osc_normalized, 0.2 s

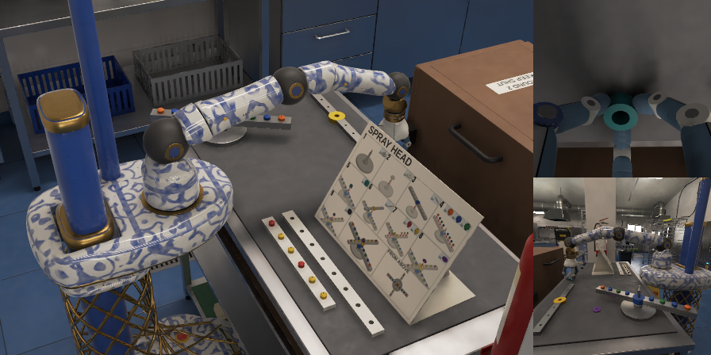R 726 -16 27, 6 -1 -100, 52 85 3, 25, tips 0 -21 146, 17 10 146, -18 11 146. Base. Camera -294 -1322 1206, 34 72 -61, 90 -43 0

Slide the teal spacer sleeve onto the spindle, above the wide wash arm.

[-0.003, -0.001, 0.079, 0.000, 0.000, 0.000, 0.85, 0.000, 0.000, 0.000, 0.000, 0.000, 0.000, 0.000, 0.000, 0.000, 0.000, 0.000, 0.000]
